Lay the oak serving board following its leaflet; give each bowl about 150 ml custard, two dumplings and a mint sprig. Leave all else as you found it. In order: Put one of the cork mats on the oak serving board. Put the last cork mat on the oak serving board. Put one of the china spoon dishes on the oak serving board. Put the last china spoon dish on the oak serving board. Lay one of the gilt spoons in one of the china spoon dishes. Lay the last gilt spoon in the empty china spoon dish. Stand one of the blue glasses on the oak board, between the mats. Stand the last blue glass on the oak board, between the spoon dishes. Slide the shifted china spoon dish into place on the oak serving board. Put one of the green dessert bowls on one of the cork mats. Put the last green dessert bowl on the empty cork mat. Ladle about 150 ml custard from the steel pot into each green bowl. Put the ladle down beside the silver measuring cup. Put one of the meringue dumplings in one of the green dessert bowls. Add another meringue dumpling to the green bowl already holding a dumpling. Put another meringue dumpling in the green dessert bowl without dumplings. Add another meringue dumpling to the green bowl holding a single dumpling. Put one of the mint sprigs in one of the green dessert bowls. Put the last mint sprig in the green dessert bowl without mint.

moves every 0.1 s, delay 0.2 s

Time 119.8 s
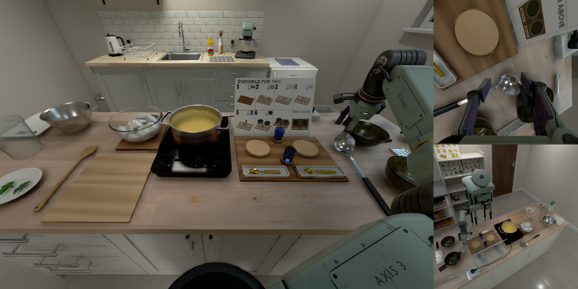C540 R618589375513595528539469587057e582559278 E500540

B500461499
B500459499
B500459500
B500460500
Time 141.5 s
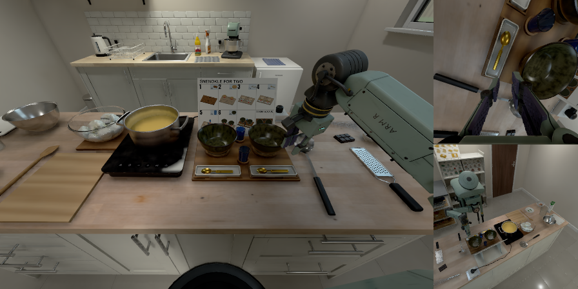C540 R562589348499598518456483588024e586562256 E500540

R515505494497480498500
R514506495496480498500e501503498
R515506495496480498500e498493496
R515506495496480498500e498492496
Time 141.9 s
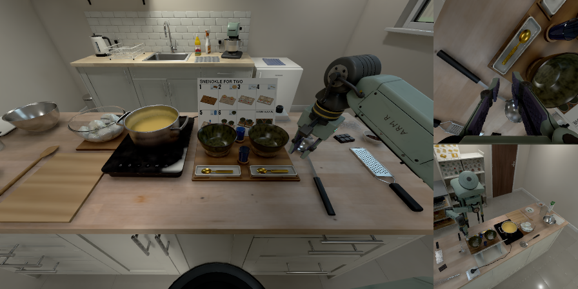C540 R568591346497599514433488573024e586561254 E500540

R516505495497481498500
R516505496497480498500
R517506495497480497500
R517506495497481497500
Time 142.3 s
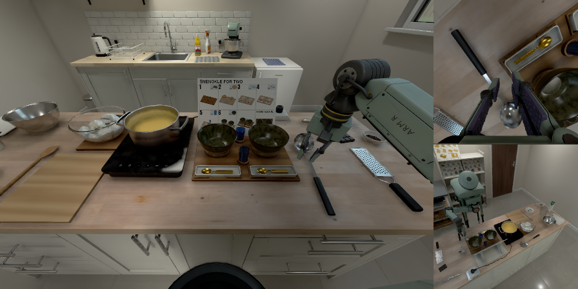C540 R575594344497600508415493552024e586560254 E500540

R518506494497481498500e499497499
R518506495497481498500e497490497
R516506495497483498500e498493498
R512506496497486498500
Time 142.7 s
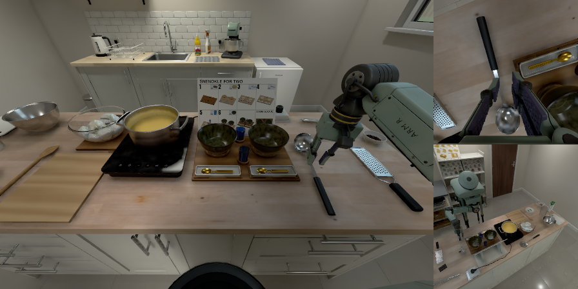C540 R582596342498600503404498527024e585560253 E500540

R509507497498490499500
R505506499
R503505499500498500500
hold
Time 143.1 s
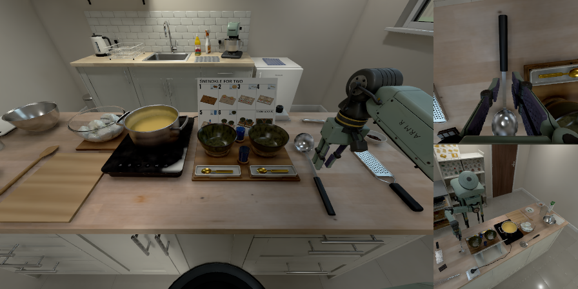C540 R586599341500600500401500512024e586561253 E500540

hold
hold
R500509493500500500512
R500520485
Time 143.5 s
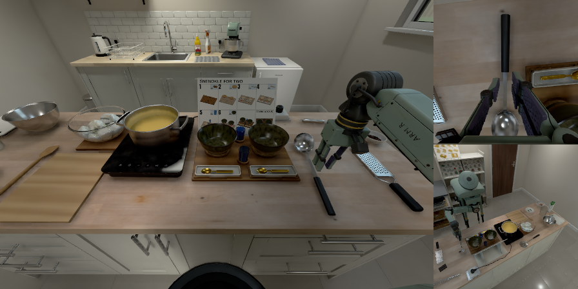C540 R586599340500600500401500511024e586561253 E500540

R500527481
R499528483
R499524490500499500500
R500517496
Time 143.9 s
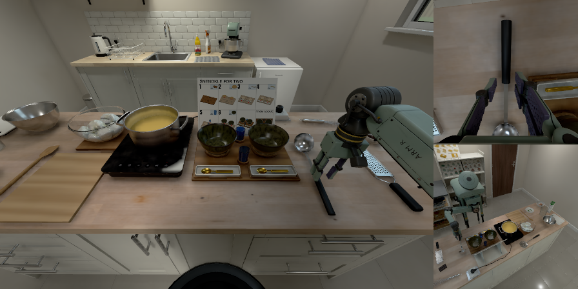C540 R586609334500600500401500511036e587566246 E500540

R501510499500500500500
R500506500
hold
hold
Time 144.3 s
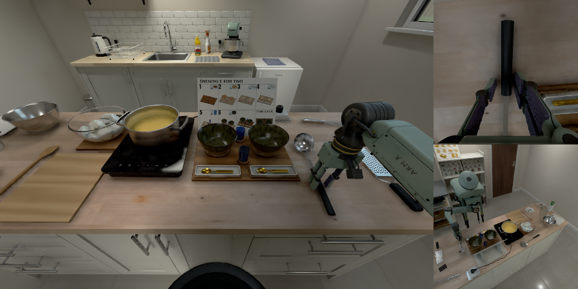C540 R586614333500600500401500510036e588569244 E500540

hold
R500500500500500500464
hold
hold
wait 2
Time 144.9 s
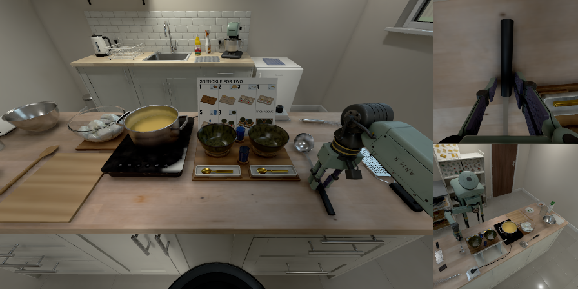C540 R586614333500600500401500510028e588569244 E500540

hold
hold
hold
hold
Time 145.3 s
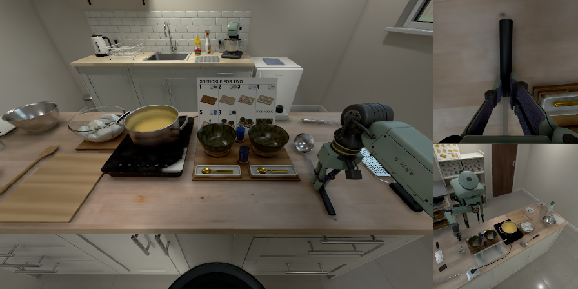C540 R586614333500600500401500510012e588569244 E500540

hold
R500493500
R500482500
R499473500
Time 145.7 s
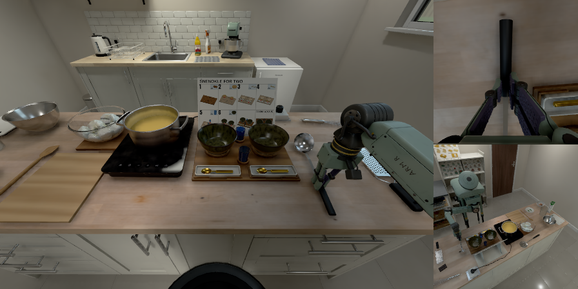C540 R586614333500600500401500510012e588569244 E500540

R497470500
R490470501500503501500
R479470502500506503500
R467471503500509505500
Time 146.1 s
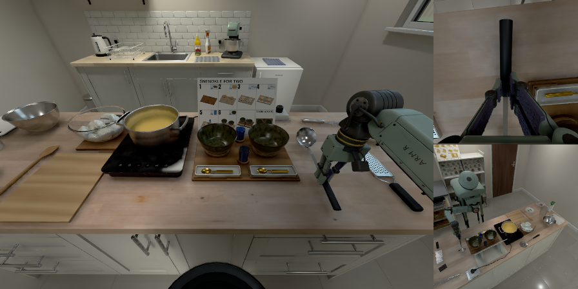C540 R585604333500600500401500511012e586563246 E500540

R457470504500511506500
R450473504499512506500e494481509
R446476505499512507500e493480510
R445479507500513507500
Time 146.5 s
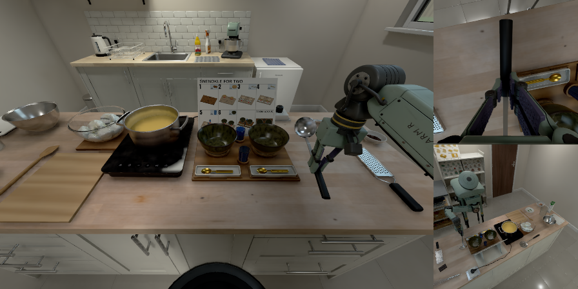C540 R571592334493600500403494525012e584556249 E500540

R445481508500513507500
R445483510500513508500
R442483511500513508500e497497523
R443484512500514508500e496498524
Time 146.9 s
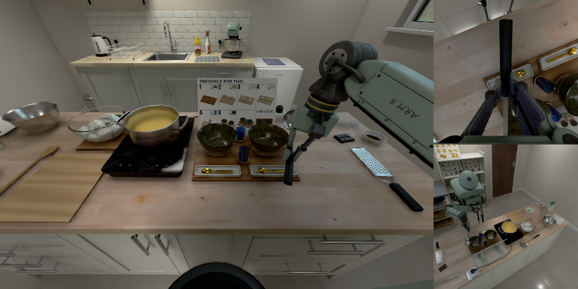C540 R548583337484599500410486542012e581549255 E500540

R444485513500514508500e496500527
R445485514500514508500e494500529
R445484515500514508500e494503533
R446485516500514508500e492504535
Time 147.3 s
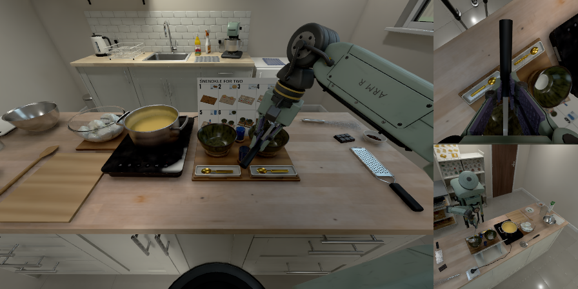C540 R525577342474597504423477559012e579548266 E500540

R446485518500515509500e490506538
R447485519500515508500e487502535
R447484520500515508500e484502537
R448483521500516508500e482504539
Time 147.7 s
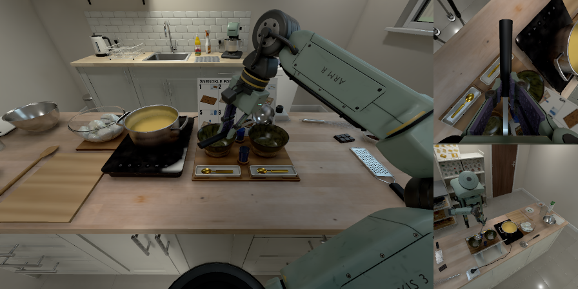C540 R502570349465593509440470574012e575549282 E500540

R448483523500517509500e480504538
R449484524500517509500e477504538
R449483525500517509500e475499533
R450482526500517509500e472499533
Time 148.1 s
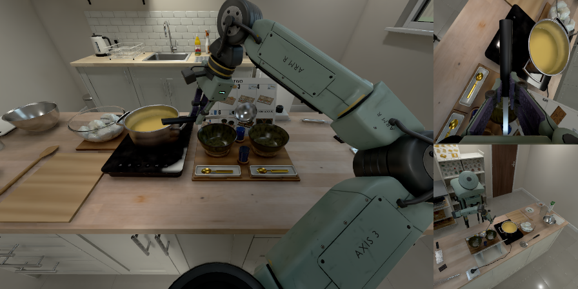C540 R480564358458589517462466586012e566550298 E500540

R452482527501518509500e471496529
R453482528501518509500e469498529
R455482528500518509500e466500529
R456482528500518509500e464500527
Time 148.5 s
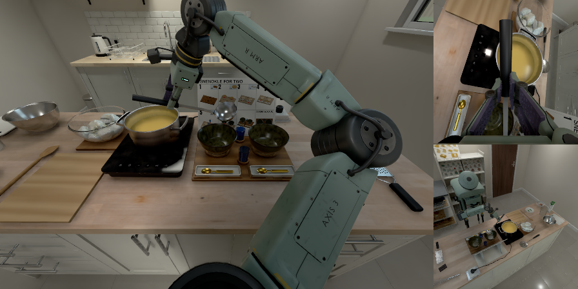C540 R460557369452584527489464593012e554549311 E500540

R458483528500518509500e464499523
R458483528501518509500e463497521
R459484527501518509500e461499520
R460486527500519509500e460499518
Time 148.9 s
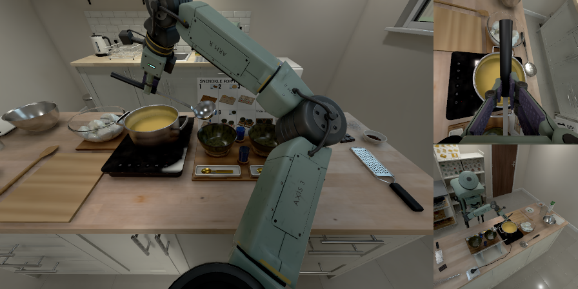C540 R441549380450578538518466592012e538549322 E500540

R460487527500519509500e456500517
R462488525500518508500e458500513
R464491522500516508500e461497509
R470495517501513506500e470495504
